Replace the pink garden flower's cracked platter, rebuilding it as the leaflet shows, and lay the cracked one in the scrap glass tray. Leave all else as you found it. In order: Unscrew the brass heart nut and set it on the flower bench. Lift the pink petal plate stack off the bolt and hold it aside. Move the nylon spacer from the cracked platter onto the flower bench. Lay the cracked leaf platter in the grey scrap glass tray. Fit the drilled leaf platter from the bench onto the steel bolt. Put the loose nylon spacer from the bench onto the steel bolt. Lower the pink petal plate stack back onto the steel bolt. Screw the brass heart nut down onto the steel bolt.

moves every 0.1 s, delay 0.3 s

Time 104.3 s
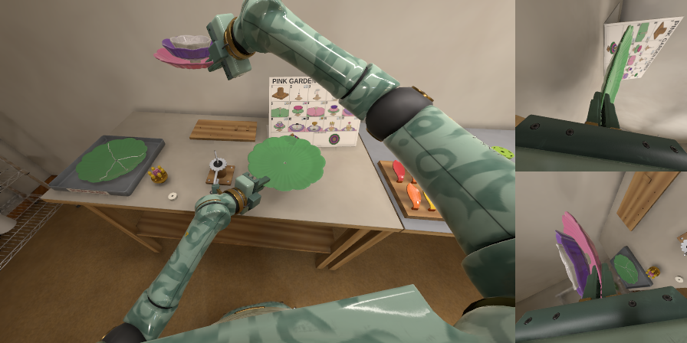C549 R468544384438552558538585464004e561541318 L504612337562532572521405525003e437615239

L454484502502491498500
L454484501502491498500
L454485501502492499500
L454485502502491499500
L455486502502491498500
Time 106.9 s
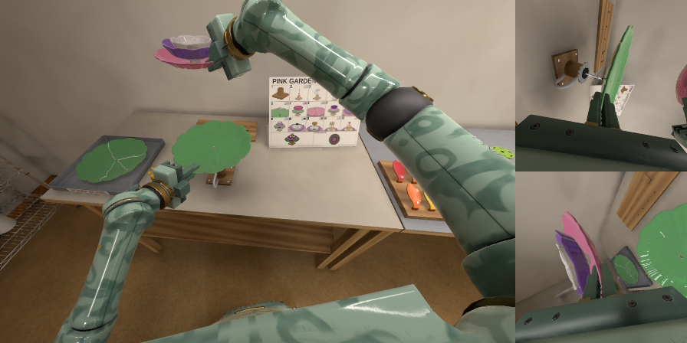C549 R468544384438552558538585464004e561541318 L452600340533534588514406531003e417613229

hold
L501497498
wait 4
L501497499
L501499499
L501501499
L500502498
L500502498
L500502498
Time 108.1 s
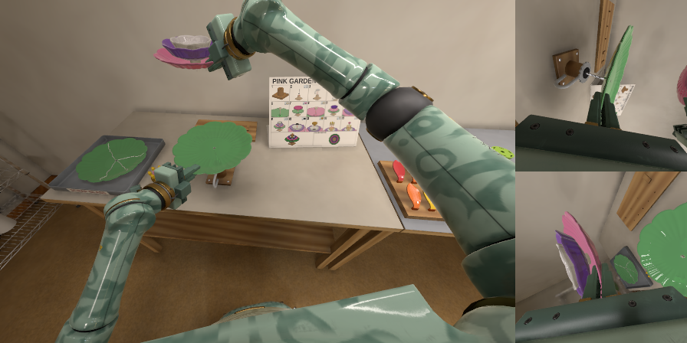C549 R468544384438552558538585464004e561541318 L452601340533534588514406531003e417613229

L501503499
L501503499502500500500
L501503498
L500502498
L500503499
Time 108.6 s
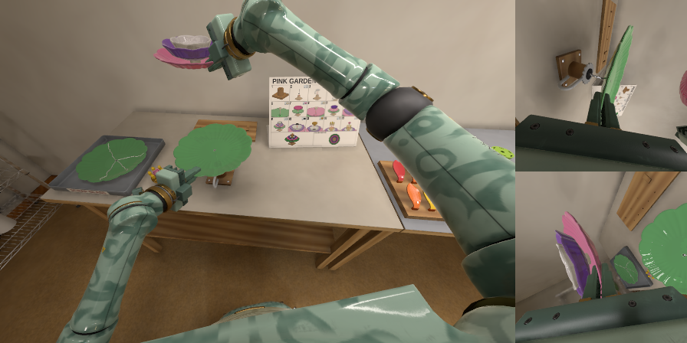C549 R468544384438552558538585464004e561541318 L452603340533533588513406531003e417613227

L500503499
L501503499
L501502498
L501502498
L500503498
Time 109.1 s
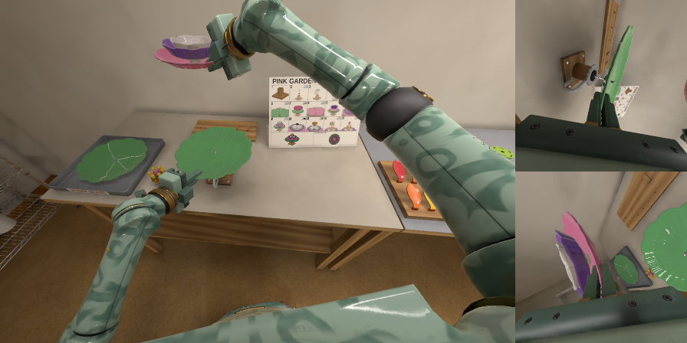C549 R468544384438552558538585464004e561541318 L452607340533534588514406531003e417614226

L500503499
L500503499
L500503499
L500503499
L501502499
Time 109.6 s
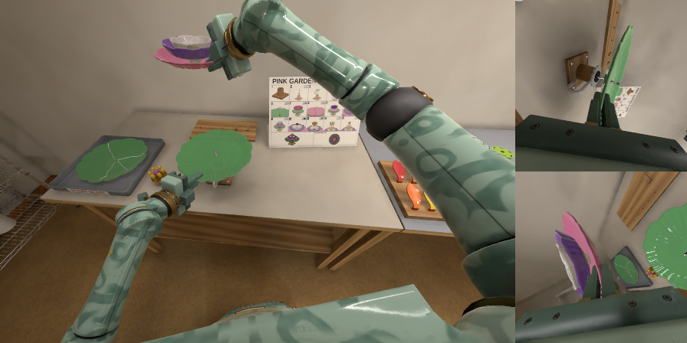C549 R468544384438552558538585464004e561541318 L452610339533534588514406531003e417614225

L501502498
L501502498
L500503499
L500503499
L500503499
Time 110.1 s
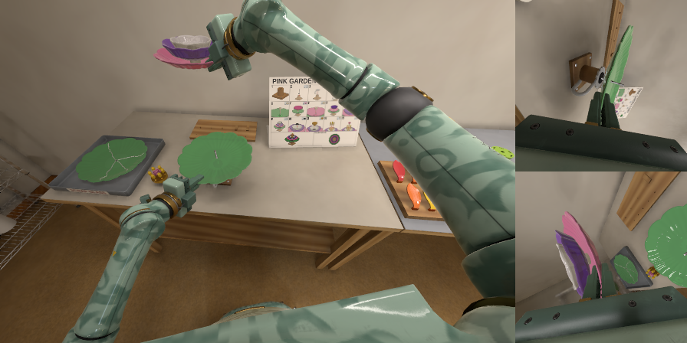C549 R468544384438552558538585464004e561541318 L452613339533534588514406531003e417614224

L501502499
L501503499
L501503498503499499500
L500503498
L500503499
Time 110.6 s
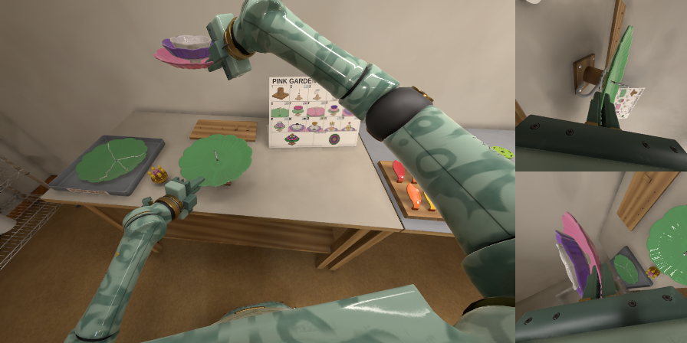C549 R468544384438552558538585464004e561541318 L452616340533534588514406531003e417614223

L500502499
L500502499
R501497498 L500497499
hold
hold
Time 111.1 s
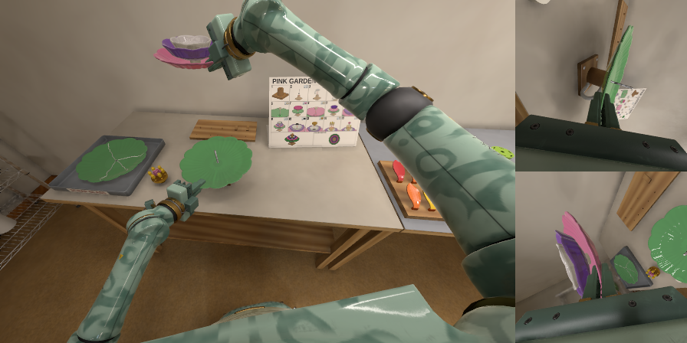C549 R468544384438552558538585464004e561541318 L452619339533533588514406530003e418614222

hold
hold
hold
L501498499500500500521
hold
hold
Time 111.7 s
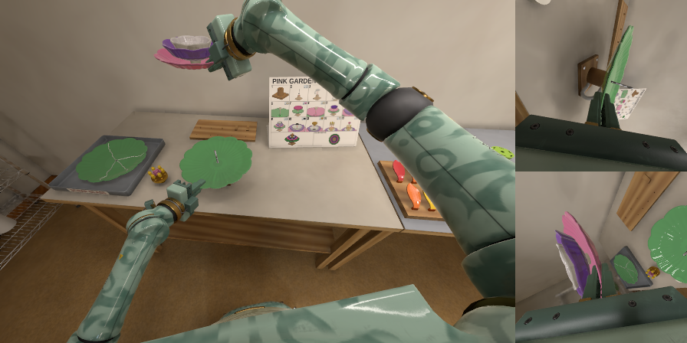C549 R469544383438552558538585464004e561542318 L452619339533534588514406531003e418614222

hold
L500500498
L499499496
L497496492
L495494485
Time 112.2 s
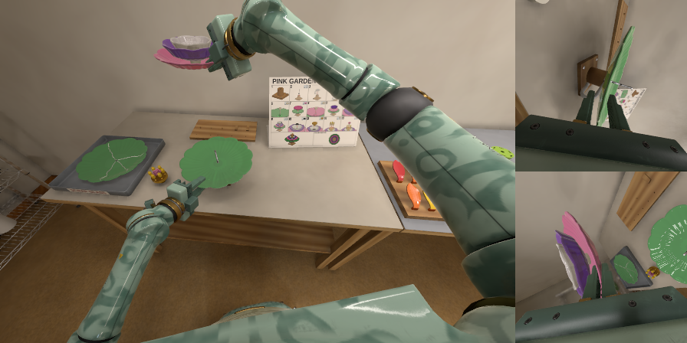C549 R468544383438552558538585464004e561542318 L452619340533534588514406531024e418614223

L493492480499500500528
L491490476499500499500
L489487479496501496500
L486485485491503490500
L483485495484504485500
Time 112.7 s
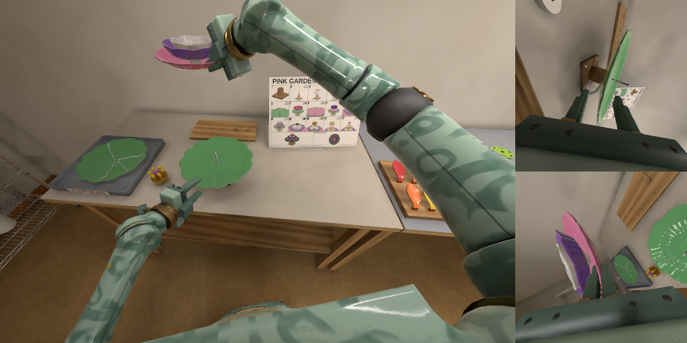C549 R468544383438552558538585464004e561542319 L450616333533534588514406532053e416613218

L481486503479504480500
L480489507475503479500
L478494508472500479500
L478500508470496481500
L478506508470493482500
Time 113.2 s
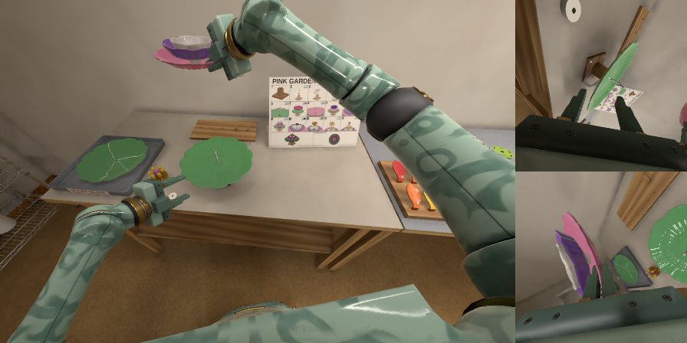C549 R469544383438552558538585464004e561542318 L442610330546546576493416554052e400607220

L478513508471489484500
L478519508472486485500
L479523508473484486500
L481525508476483487500
L484522507481485490500
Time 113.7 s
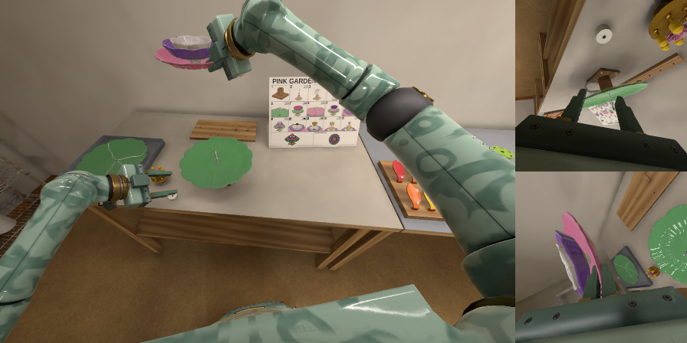C549 R469544383438552558538585464004e561542318 L429613334556563554462461584052e386595235

L490515504487489494500e504501508
L495508502493494497500
hold
L499500499500499500500
hold
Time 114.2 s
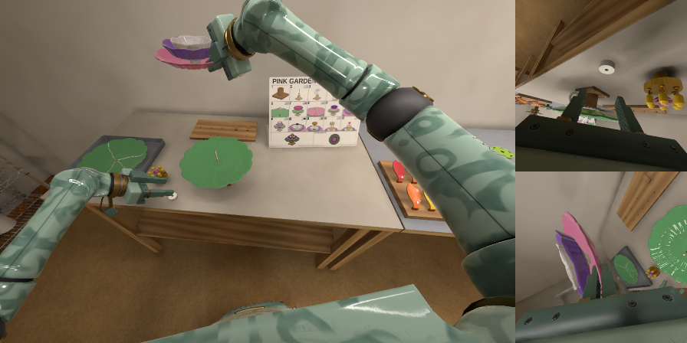C549 R469544383438552558538585464004e561542318 L421624338556570545437500578052e386592242

hold
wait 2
L501500499
hold
hold
L500499499
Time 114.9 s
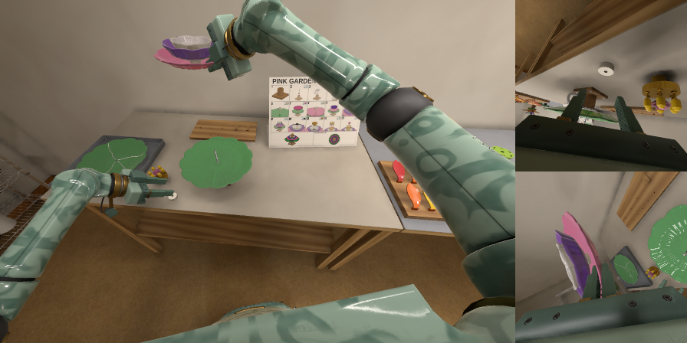C549 R468544383438552558538585464004e561542318 L421624338555570545437500577052e386592242

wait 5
L500503499
L500509499
L501519499499500500500
L501526499
L501524500500500501500
L500517499
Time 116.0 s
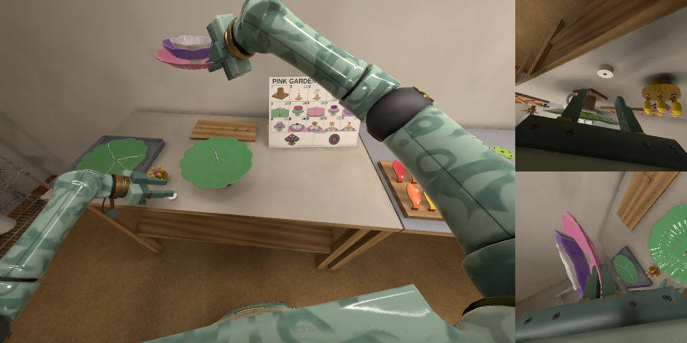C549 R468544383438552558538585464004e561542318 L421626338555570545437500577052e387593242

L500508499
hold
hold
hold
L500499499500500500467
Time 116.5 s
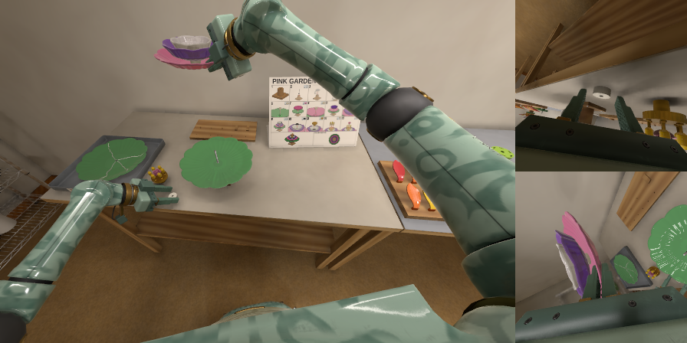C549 R469544383438552558538585464004e561542318 L421637338555571544437500578052e390596242

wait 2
L501499499
L501497499
L501493499
L502483501
L506472503500502500500
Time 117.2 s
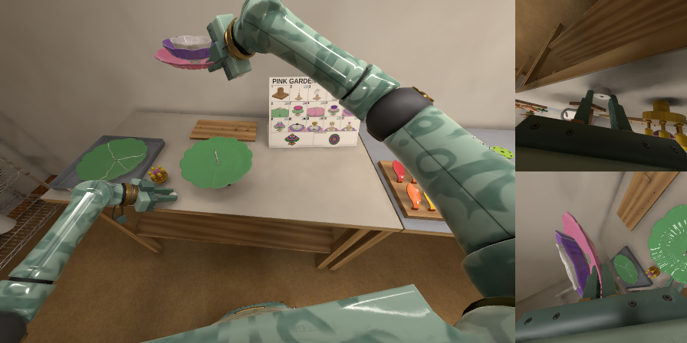C549 R468544383438552558538585464004e561542318 L421637338555571544437500578028e390596242

L512462508500506500500
L518454513500509500500e498485528
L524450518500511500500e503483537
L528450521500513500500e508480544
L532453524500515500500
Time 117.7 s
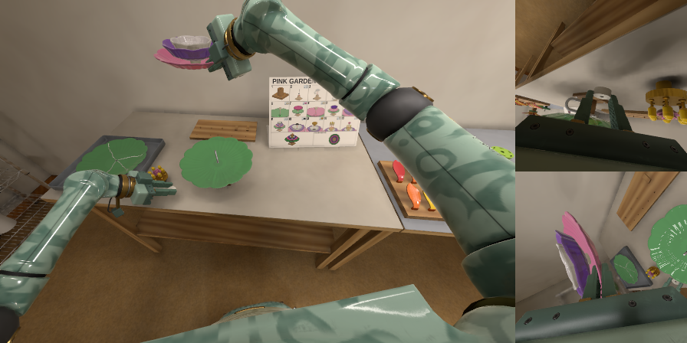C549 R468544384438552558538585464004e561542319 L424624341557571542441500581028e388591249

L535458526501517500500
L537468528501518500500
L538480529501518500500
L533491525501515500500
L523499517501510501500
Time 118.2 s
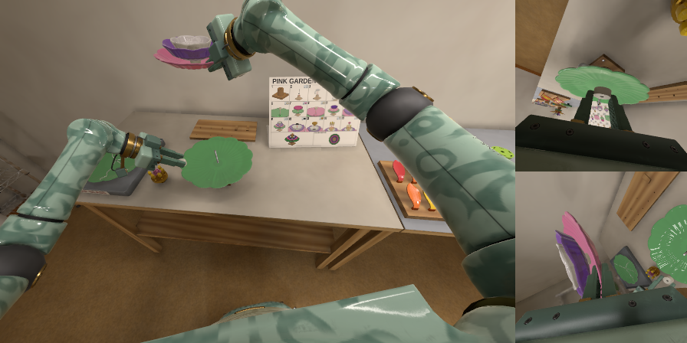C549 R468544383438552558538585464004e561541318 L438603352565571528460501592028e393581268

L513503508501505501500
L505503502500502500500
hold
hold
hold
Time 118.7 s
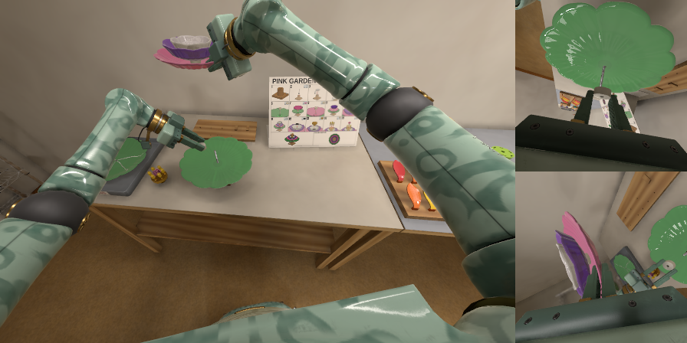C549 R468544383438552558538585464004e561541318 L452599363570571512483500599028e408571286

hold
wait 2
L504499499
L508498500
L514498501
L518499501
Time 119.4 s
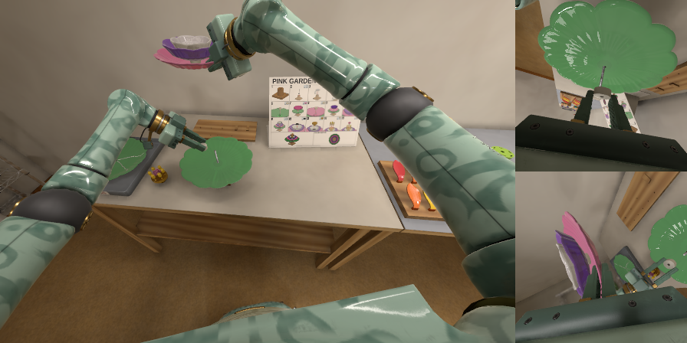C549 R468544383438552558538585464004e561541318 L453599364570570511483501599028e409570286

L518501500
L514502500
L508502500
L504503499
hold
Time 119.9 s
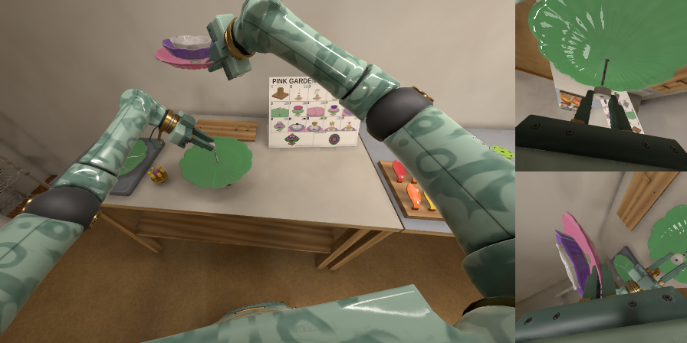C549 R468544383438552558538585464004e561541318 L460599365570571511483501599028e412571287

hold
hold
L500500499
L500501499
L500502499
L500503499
